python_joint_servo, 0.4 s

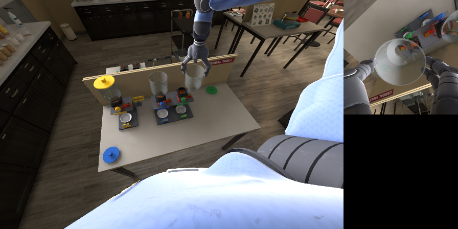R joints 123 48 -124 117 -75 7 100, 708 -334 470, 11 -9 -99, 58 82 -1, 115, tips 0 -72 177, 15 67 178, -15 66 178. Torso joints 868. Base. Head -15 56. Camera 125 -25 931, 54 -14 -83, -26 -97 0
arm.servo_j([2.154, 0.837, -2.165, 2.043, -1.307, 0.128, 1.738])
arm.gripper.move(0.115)
arm.move_thumb(0.000, -0.072, 0.177)
arm.move_index(0.015, 0.067, 0.178)
arm.move_middle(-0.015, 0.066, 0.178)
torso.move(0.868)
base.move(0.000, 0.000, 0.000)
head.move(-0.261, 0.977)

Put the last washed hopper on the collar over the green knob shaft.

arm.servo_j([2.109, 0.718, -2.134, 1.988, -1.273, 0.145, 1.808])
arm.gripper.move(0.100)
arm.move_thumb(0.000, -0.048, 0.177)
arm.move_index(0.015, 0.047, 0.178)
arm.move_middle(-0.015, 0.047, 0.179)
torso.move(0.867)
